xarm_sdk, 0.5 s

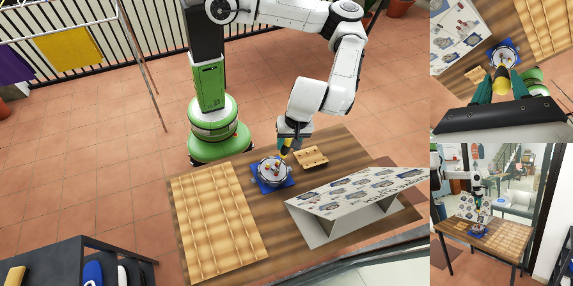R 751 76 277, 0 0 -100, -33 -95 0, 41. Base. Camera 1072 -222 884, -55 10 -83, 28 96 -7
arm.set_servo_cartesian([751.3, 76.2, 276.7, 180.0, 0.2, -19.1])
arm.set_gripper_position(370)
base.move(0.0, 0.0, 0.0)

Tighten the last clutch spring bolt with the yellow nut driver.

arm.set_servo_cartesian([751.7, 76.7, 276.6, 179.8, 0.2, 1.0])
arm.set_gripper_position(398)
base.move(0.0, -0.1, 0.0)
